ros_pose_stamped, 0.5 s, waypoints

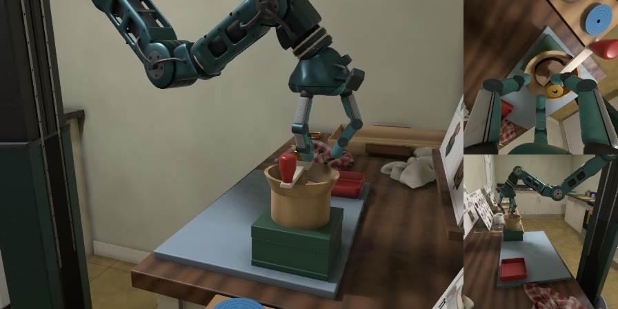R 534 -324 211, 0 0 -100, -98 18 0, 40, tips 0 -29 153, 25 14 152, -24 14 152. Base. Camera 410 -966 380, -3 96 -27, 100 2 -2
pose: {position: {x: 0.5345, y: -0.3241, z: 0.2107}, orientation: {x: 0.641, y: -0.768, z: 0.000, w: 0.001}}
gripper: {position: 0.0402}
thumb: {thumb_x: 0.0000, thumb_y: -0.0291, thumb_z: 0.1527}
index: {index_x: 0.0247, index_y: 0.0142, index_z: 0.1523}
middle: {middle_x: -0.0239, middle_y: 0.0138, middle_z: 0.1517}
base: {forward: 0.0000, left: 0.0000, turn_left: 0.000}

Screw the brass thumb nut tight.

pose: {position: {x: 0.5091, y: -0.3023, z: 0.2118}, orientation: {x: 0.641, y: -0.768, z: 0.001, w: 0.000}}
gripper: {position: 0.0408}
thumb: {thumb_x: 0.0000, thumb_y: -0.0293, thumb_z: 0.1528}
index: {index_x: 0.0242, index_y: 0.0140, index_z: 0.1523}
middle: {middle_x: -0.0248, middle_y: 0.0148, middle_z: 0.1527}
base: {forward: -0.0001, left: 0.0000, turn_left: -0.001}
